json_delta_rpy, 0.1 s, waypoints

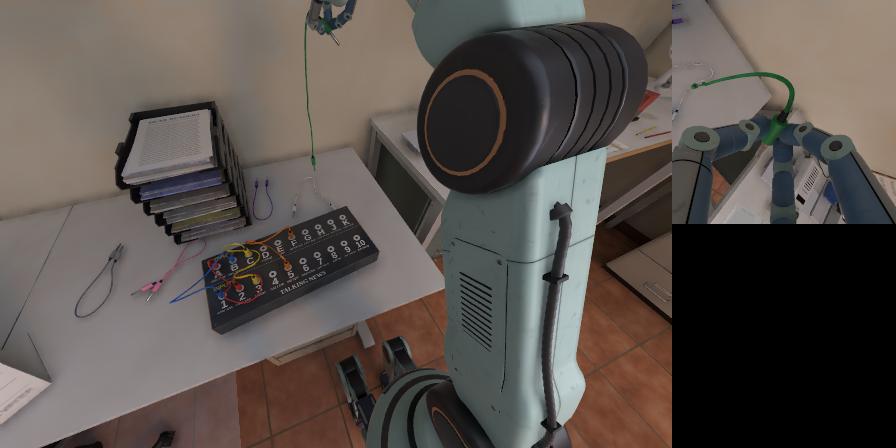R 657 -19 1287, 70 -13 -70, 27 -86 43, 6, tips 0 -22 146, 4 2 146, -6 2 148. Base. Camera 54 184 1394, 58 -21 -79, -34 -94 0

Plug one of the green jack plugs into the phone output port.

{"arm": {"position": {"x": -0.1, "y": 0.0, "z": 0.1}, "grip": 0.10, "thumb": {"thumb_x": 0.0, "thumb_y": 16.8, "thumb_z": -7.8}, "index": {"index_x": -21.2, "index_y": -11.7, "index_z": -16.0}, "middle": {"middle_x": 24.5, "middle_y": -12.7, "middle_z": -17.9}}, "base": {"forward": 0.0, "left": 0.4, "turn_left": 0.0}}
